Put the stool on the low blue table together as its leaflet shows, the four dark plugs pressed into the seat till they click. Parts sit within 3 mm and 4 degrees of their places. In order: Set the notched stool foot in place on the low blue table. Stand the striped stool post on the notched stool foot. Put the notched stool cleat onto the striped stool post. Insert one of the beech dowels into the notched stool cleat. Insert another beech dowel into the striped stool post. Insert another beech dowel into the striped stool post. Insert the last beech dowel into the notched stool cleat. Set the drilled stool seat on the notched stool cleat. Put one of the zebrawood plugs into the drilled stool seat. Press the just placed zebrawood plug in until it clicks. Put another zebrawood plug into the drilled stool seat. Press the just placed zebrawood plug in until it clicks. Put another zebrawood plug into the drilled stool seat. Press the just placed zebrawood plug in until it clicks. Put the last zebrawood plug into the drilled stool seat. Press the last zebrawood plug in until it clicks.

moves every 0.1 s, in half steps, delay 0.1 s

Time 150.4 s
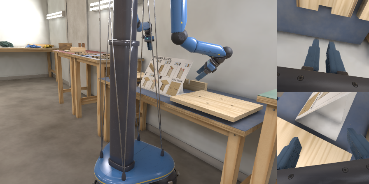C514 R602549587446575539519466592094e557487552 L526518754516598513437500578018e486462673

R531468517524456464500
R531466517525456466500
R533464519525456466500
R531462520522458465500
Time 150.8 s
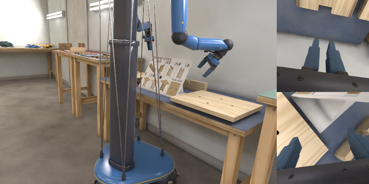C514 R609542591455581537477449583094e558487552 L526518754516598513437500578018e486462673

R529460521522458465500
R528458522522456465500
R528458522522456465500
R528456522522456465500
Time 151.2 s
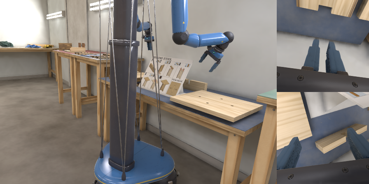C514 R615534595464585537442448563094e559487553 L526518754516598513437500578018e486462673

R525454522522456465500
R522452524519456465500
R522450524519454465500
R519450523519456465500
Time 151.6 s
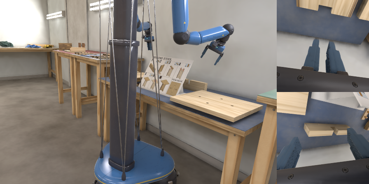C514 R621522601476588541410463525094e561487554 L526518754516598513437500578018e486462673

R516448523518456463500
R513446522520456462500
R512446524520458462500
R507462517514470471500
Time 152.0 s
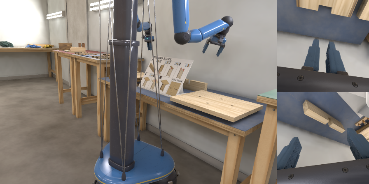C514 R625511606486587547401490489094e562487554 L526518754516598513437500578018e486462673

R503484508506486488500
hold
hold
hold
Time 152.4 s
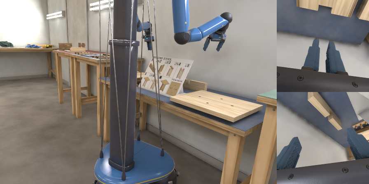C514 R625507608489586550402500478094e562487554 L526518754516598513437500578018e486462673

R499502498 L500502500
R499508498e500510500 L500510500e500510500
R499518498e500522500 L500518500e499522498
R500528500e500530500 L500528500e499532498
